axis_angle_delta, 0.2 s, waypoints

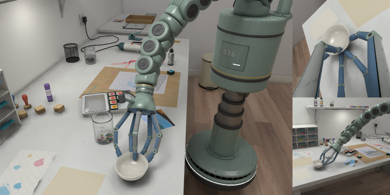R 784 12 38, 59 36 -72, -61 -38 -69, 4, tips 0 -3 190, 41 -13 192, 7 9 192, -7 9 192, -41 -13 192. Camera 1143 381 553, -64 -58 -51, -67 74 0

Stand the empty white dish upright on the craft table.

position: 0.1 0.1 -0.7; rotation: 0.19 -0.95 -0.27 0.2; gripper: 0.3; thumb: 0.0 1.4 -0.7; index: -0.8 0.3 -0.1; middle: -0.4 -0.4 -0.2; ring: 0.3 -0.4 -0.2; little: 0.9 0.3 -0.1
